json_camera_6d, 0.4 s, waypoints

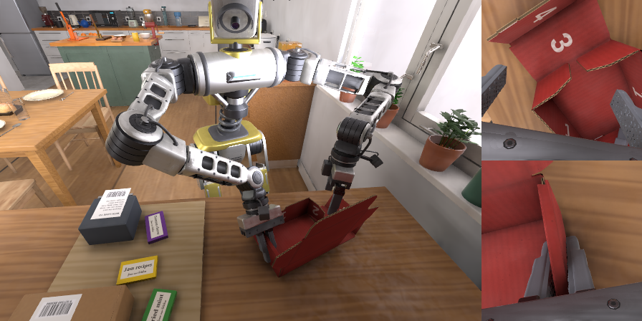R 78 250 571, 27 96 -1, -90 25 -35, 12. L 264 110 636, -7 88 48, -28 44 -85, 110. Base. Camera 564, 1 -81 -59
{"right": {"position": [0.078, 0.250, 0.571], "rotation": [0.332, -0.104, -0.938, -0.904, 0.251, -0.348], "gripper": 0.012}, "left": {"position": [0.264, 0.110, 0.636], "rotation": [0.956, 0.192, -0.220, -0.284, 0.441, -0.851], "gripper": 0.110}, "base": [0.000, 0.000, 0.000]}

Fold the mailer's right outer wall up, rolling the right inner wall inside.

{"right": {"position": [0.075, 0.268, 0.584], "rotation": [0.335, -0.128, -0.934, -0.900, 0.252, -0.357], "gripper": 0.009}, "left": {"position": [0.283, 0.115, 0.630], "rotation": [0.831, 0.334, -0.445, -0.548, 0.355, -0.758], "gripper": 0.110}, "base": [0.000, 0.000, 0.000]}
